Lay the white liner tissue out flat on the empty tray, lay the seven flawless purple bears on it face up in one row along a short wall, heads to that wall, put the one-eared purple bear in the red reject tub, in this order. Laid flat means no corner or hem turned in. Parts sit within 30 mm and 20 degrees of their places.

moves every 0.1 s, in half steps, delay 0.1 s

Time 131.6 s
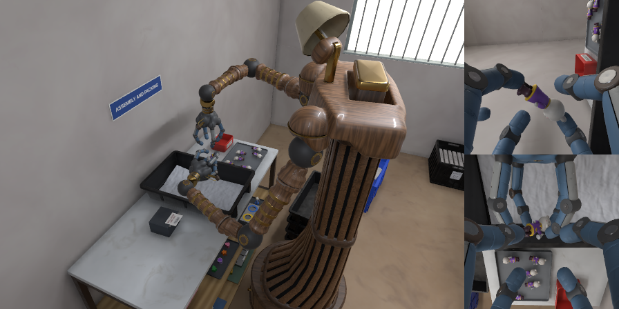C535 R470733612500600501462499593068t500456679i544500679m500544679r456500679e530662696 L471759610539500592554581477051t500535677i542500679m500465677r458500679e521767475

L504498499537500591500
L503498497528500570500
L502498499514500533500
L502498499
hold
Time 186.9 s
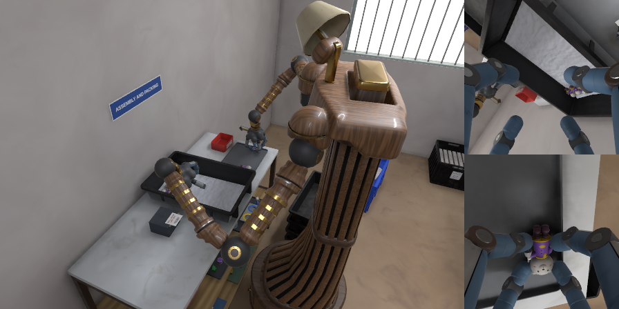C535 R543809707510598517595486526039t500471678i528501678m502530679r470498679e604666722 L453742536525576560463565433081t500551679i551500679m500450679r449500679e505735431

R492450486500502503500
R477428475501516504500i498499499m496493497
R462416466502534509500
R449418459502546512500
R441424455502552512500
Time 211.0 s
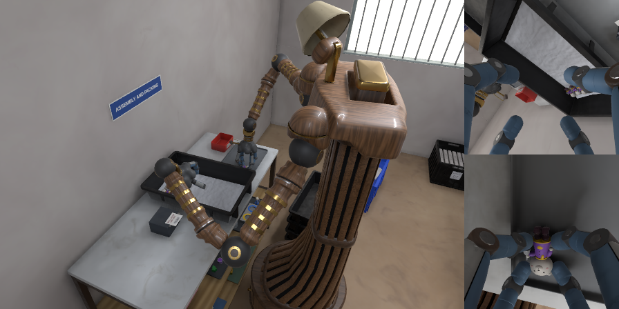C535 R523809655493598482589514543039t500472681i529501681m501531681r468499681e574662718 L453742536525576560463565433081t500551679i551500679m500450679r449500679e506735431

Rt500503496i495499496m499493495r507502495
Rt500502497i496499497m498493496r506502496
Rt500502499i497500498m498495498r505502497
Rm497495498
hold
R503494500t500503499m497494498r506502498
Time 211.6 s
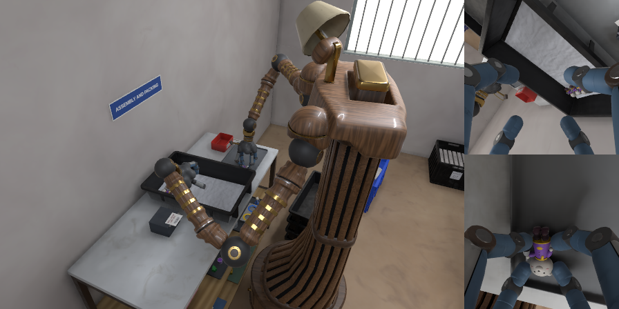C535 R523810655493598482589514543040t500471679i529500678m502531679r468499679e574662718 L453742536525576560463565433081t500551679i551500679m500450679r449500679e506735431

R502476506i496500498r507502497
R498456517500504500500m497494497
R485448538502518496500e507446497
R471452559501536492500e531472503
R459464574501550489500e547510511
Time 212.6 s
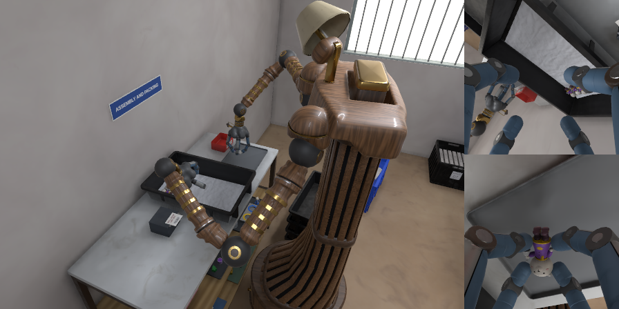C535 R509795682496599488599502485040t500471679i529501678m501531679r469499679e586659720 L453742536525576560463565433081t500551679i551500679m500450679r449500679e506735431

R452486580507560492500
R450484581508560494500e468502495
R450484581508562494500e461500493
R450484581508562494500i497498499m496494498e457500491
R453484579507560497500e457504491
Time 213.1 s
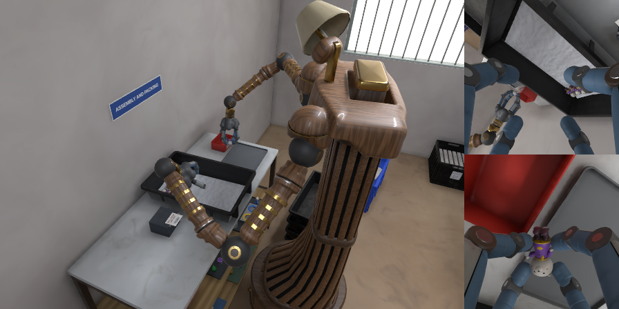C535 R495792705499600494573497432040t500471679i529501678m501531679r469499679e581661720 L453742536525576560462564433081t500551679i551500679m500450679r449500679e506735431

R455484575509554498500e456502490
R465488559506542498500
R476490537504530499500
R489494519504516499500
hold
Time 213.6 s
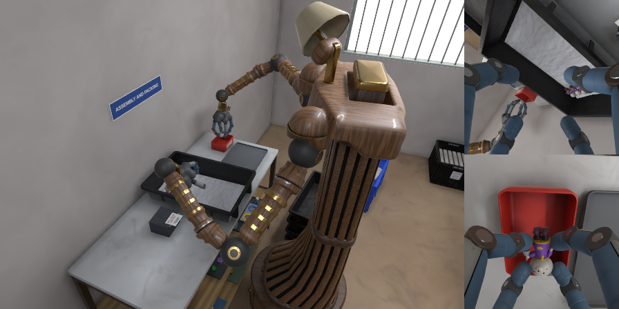C535 R484789723501600499536498407040t500471679i529500678m501531679r469499679e572662718 L453742536525576560463565433081t500551679i551500679m500450679r449500679e505735431

hold
hold
R502516496501500502500
R501538494503500503500
R502550496
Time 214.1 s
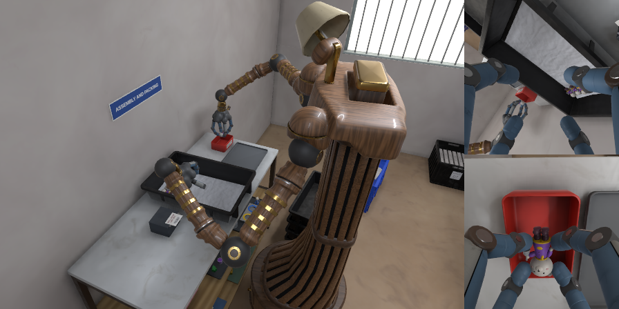C535 R484790724501600500534500406040t500471679i529500678m501531679r469499679e571662718 L453742536525576560463565433081t500551679i551500679m500450679r449500679e505735431

R502552496e483538495 Le498498504
R502548499e482532494
R500542497t500504498r506503498
R500530497
R502522496t500503498i498499499m497495498r505503498e500532497
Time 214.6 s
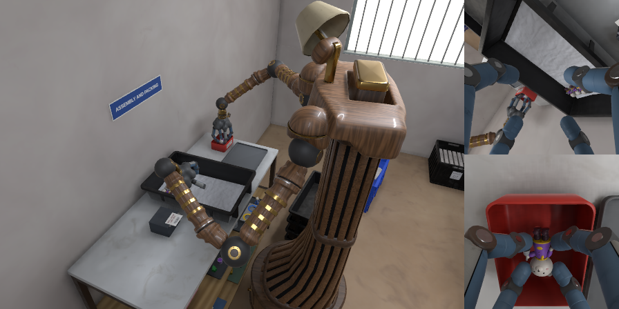C535 R484804724500600500534500406040t500471679i529500678m501531679r468499679e568672717 L453742536525576560463564433081t500551679i551500679m500450679r449500679e506735431

R503510500t500501500i499500500m499498499r502501499e502526499
Rt500499500i501500500m500501500r499500500
Rt500498500i502500500
Rt500497500i503499500m500502500r498499500
Rt500497500i503499500m501503500r497499500
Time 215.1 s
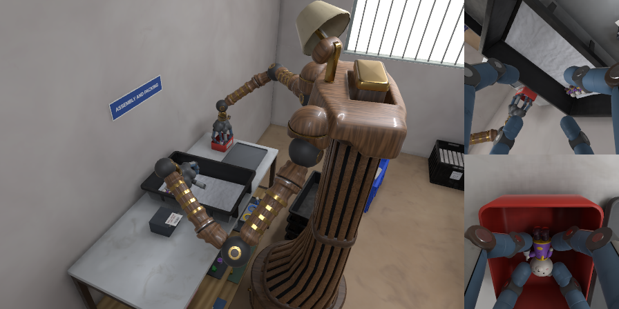C535 R484807724500600500534500406042t500470679i529501678m500532679r468499679e569676717 L453742536525576560462565433081t500551679i551500679m500450679r449500679e506735431

Ri503500500m501504499r496499499
Ri503500500
Ri504501500m501505500r495498500
Ri504501501m502505501r494497501
Rm503505501
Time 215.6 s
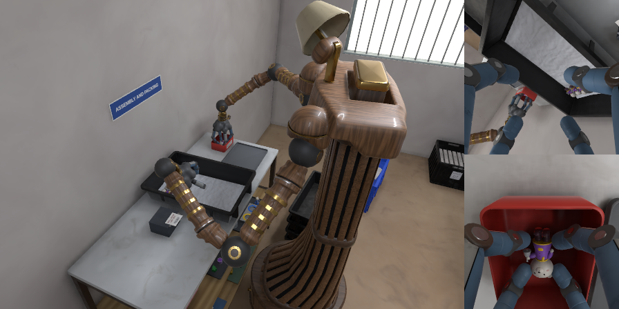C535 R484807724499600500534501406046t500467679i532500677m499533678r468501678e569676717 L453742536525576560463565433081t500551679i551500679m500450679r449500679e506735431

Ri504501501r493496501
Rm504505501r492495501
R502496496
R502474496i504501501m505506501r491495501
R502452499r491494501
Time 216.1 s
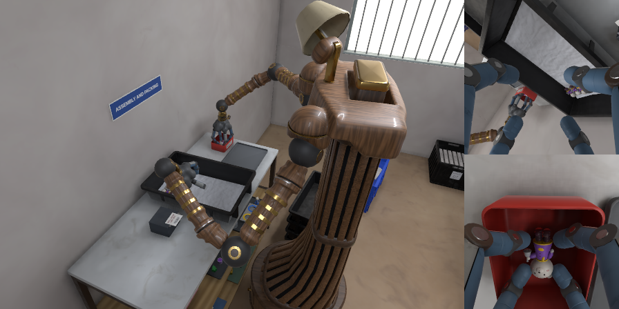C535 R484807723500600500534500406047t500467679i534500678m499534679r466500678e569676717 L453742536525576560463565433081t500551679i551500679m500450679r449500679e506735431

R502432499i500500501m505505500e505458503
R505422496t500499500i498500500m501500500r500499500e508450504 Le496498501
R512414493m497496500r506503500e515442503
R520412489r507504500e522440502
R526406487t500499500r505504500e532436502
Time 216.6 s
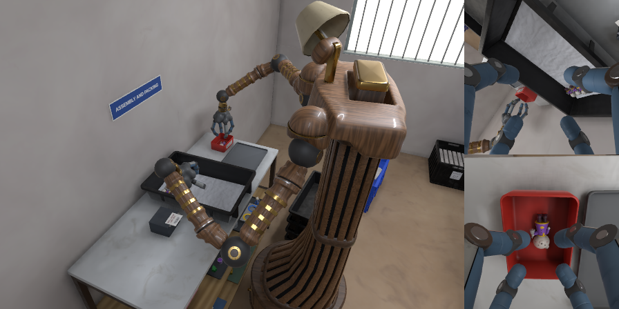C535 R485787723499600501534501406051t500467679i534501679m502537679r462497679e574663718 L453742536525576560463565433081t500551679i551500679m500450679r449500679e506735431

R533402484i500499500e536432500
R536402484e539434497
R533408484m499499500e537442495
R527426486e526456494
R520450489e516470495
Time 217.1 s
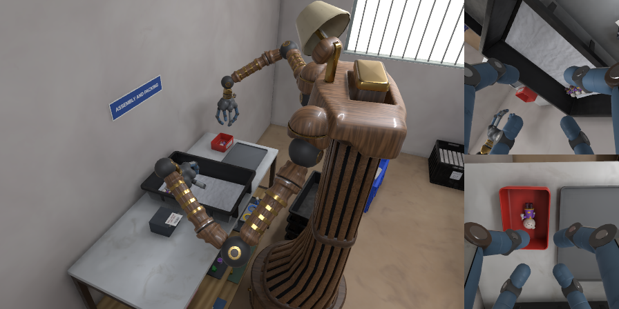C535 R494762719499600501534502406049t500466679i534500679m500535679r465500679e586643718 L454742536525576560462565434081t500551679i551500679m500450679r449500679e506735431

R508474494
hold
hold
hold
R503498497
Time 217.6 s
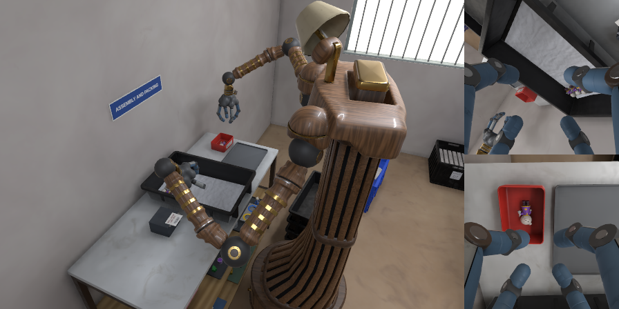C535 R495758718500600501534501406049t500466679i534500679m500534679r465500679e588639717 L453742536525576560463565433081t500551679i551500679m500450679r449500679e506735431

hold
hold
hold
hold
hold
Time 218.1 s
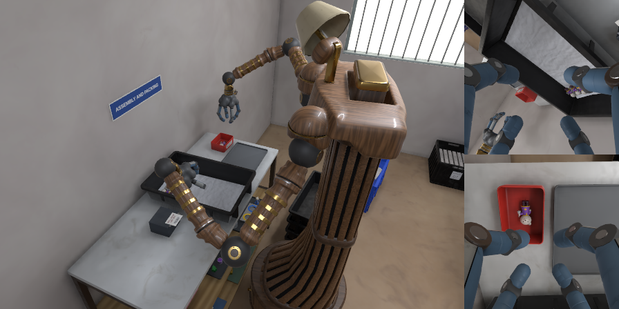C535 R495758718500600501534501406049t500466679i534500679m500534679r465500679e589639717 L453742536525576560463565433081t500551679i551500679m500450679r449500679e506735431

hold
hold
hold
hold
hold
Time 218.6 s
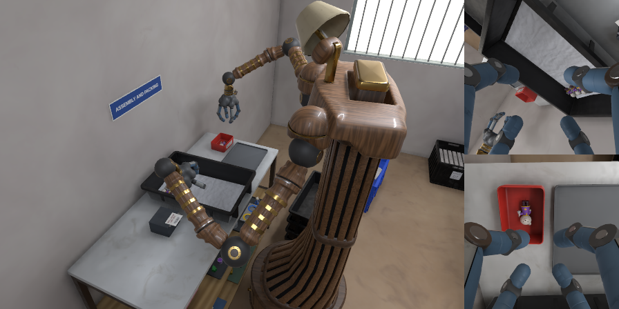C535 R495758718500600501534501406049t500466679i534500679m500534679r465500679e589639717 L453742536525576560463565433081t500551679i551500679m500450679r449500679e506735431

done
